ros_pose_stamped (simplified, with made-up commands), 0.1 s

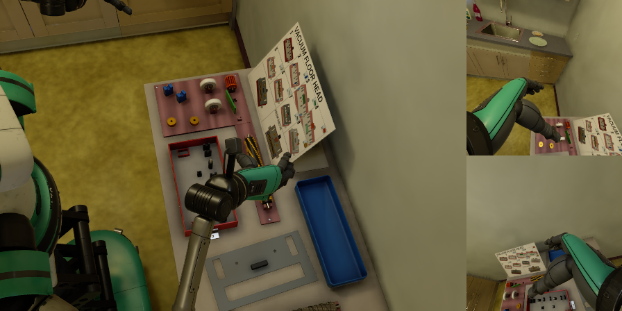R 555 -66 1273, 22 80 -56, 91 -37 -18, 96, tips 15 -12 123, 21 106 124, 4 106 125, -13 107 122, -28 104 102. L 355 429 1273, 74 3 -67, 17 -98 14, 96, tips 15 12 123, 21 -106 124, 4 -106 125, -13 -107 122, -28 -104 102. Base. Camera 320 -506 2171, 18 44 -88, 96 -28 5
right_pose: {position: {x: 0.5546, y: -0.0663, z: 1.2727}, orientation: {x: -0.755, y: -0.455, z: -0.341, w: 0.326}}
right_gripper: {position: 0.0960}
right_thumb: {thumb_x: 0.0150, thumb_y: -0.0120, thumb_z: 0.1231}
right_index: {index_x: 0.0211, index_y: 0.1056, index_z: 0.1242}
right_middle: {middle_x: 0.0040, middle_y: 0.1063, middle_z: 0.1253}
right_ring: {ring_x: -0.0125, ring_y: 0.1067, ring_z: 0.1216}
right_little: {little_x: -0.0281, little_y: 0.1044, little_z: 0.1022}
left_pose: {position: {x: 0.3554, y: 0.4290, z: 1.2726}, orientation: {x: 0.908, y: 0.105, z: 0.404, w: 0.029}}
left_gripper: {position: 0.0960}
left_thumb: {thumb_x: 0.0150, thumb_y: 0.0120, thumb_z: 0.1231}
left_index: {index_x: 0.0211, index_y: -0.1056, index_z: 0.1242}
left_middle: {middle_x: 0.0040, middle_y: -0.1062, middle_z: 0.1253}
left_ring: {ring_x: -0.0126, ring_y: -0.1069, ring_z: 0.1215}
left_little: {little_x: -0.0282, little_y: -0.1044, little_z: 0.1022}
base: {forward: 0.0000, left: 0.0000, turn_left: 0.000}

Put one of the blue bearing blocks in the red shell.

right_pose: {position: {x: 0.5528, y: -0.0699, z: 1.2740}, orientation: {x: -0.755, y: -0.455, z: -0.342, w: 0.326}}
left_pose: {position: {x: 0.3535, y: 0.4260, z: 1.2749}, orientation: {x: 0.908, y: 0.105, z: 0.406, w: 0.028}}
base: {forward: 0.0164, left: 0.0377, turn_left: 0.000}
